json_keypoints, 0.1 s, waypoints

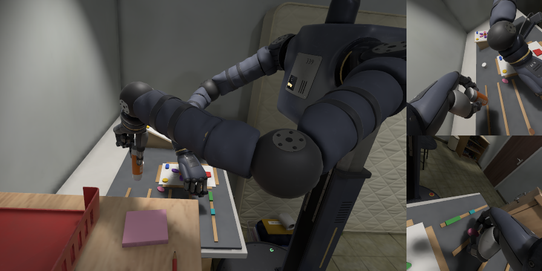R 397 11 42, 0 1 -100, -45 89 1, 6, tips 18 31 106, 18 60 108, 6 43 69, -10 41 62, -21 40 55. L 574 48 198, 0 0 -100, -29 96 0, 22, tips 16 -31 124, 23 -68 126, 6 -67 125, -10 -43 56, -22 -42 51. Base. Camera 509 637 531, -17 -90 -40, -98 15 9
{"right": {"points": [396.8, 9.9, 161.6, 403.0, -0.8, 41.5, 391.2, 22.6, 41.7], "thumb": [17.6, 30.7, 106.1], "index": [18.0, 60.5, 108.2], "middle": [6.2, 43.2, 69.5], "ring": [-9.6, 40.8, 61.6], "little": [-21.0, 40.1, 55.4]}, "left": {"points": [574.0, 48.3, 318.0, 568.1, 67.9, 197.9, 580.2, 27.7, 198.1], "thumb": [15.8, -30.6, 123.8], "index": [22.6, -67.7, 125.6], "middle": [6.2, -67.5, 124.9], "ring": [-10.1, -43.2, 55.7], "little": [-21.8, -41.6, 51.0]}, "base": [0.0, 0.0, 0.000]}

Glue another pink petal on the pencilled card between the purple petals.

{"right": {"points": [426.0, -55.7, 161.6, 431.5, -65.3, 41.5, 419.8, -44.8, 41.7], "thumb": [17.3, 31.8, 105.2], "index": [18.3, 57.4, 106.9], "middle": [6.1, 43.2, 69.4], "ring": [-9.8, 40.0, 61.6], "little": [-20.6, 40.1, 55.2]}, "left": {"points": [574.9, 48.8, 319.3, 569.9, 60.4, 199.3, 577.6, 35.5, 199.4], "thumb": [18.3, -56.7, 113.8], "index": [21.1, -53.4, 121.6], "middle": [6.2, -55.3, 120.6], "ring": [-10.2, -43.5, 55.4], "little": [-21.4, -41.6, 51.0]}, "base": [0.4, 0.0, 0.000]}
